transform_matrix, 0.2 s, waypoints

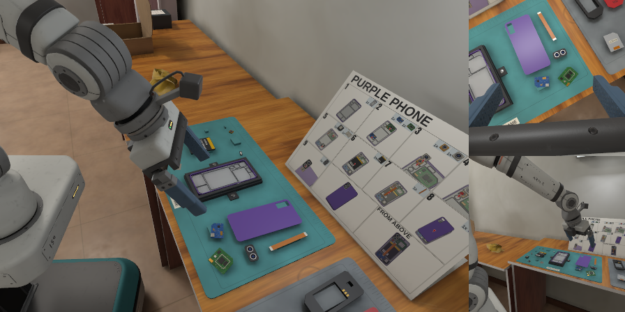R 516 -114 178, 54 -3 -84, -4 -100 0, 110. Base. Camera 529 -441 513, 9 75 -66, 100 -7 6
matrix: 0.838 -0.044 0.543 0.516 -0.035 -0.999 -0.028 -0.114 0.544 0.004 -0.839 0.178; gripper: 0.110
base: 0.000 0.000 0.000

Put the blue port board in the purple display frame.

matrix: 0.838 -0.044 0.544 0.516 -0.034 -0.999 -0.028 -0.114 0.545 0.004 -0.839 0.152
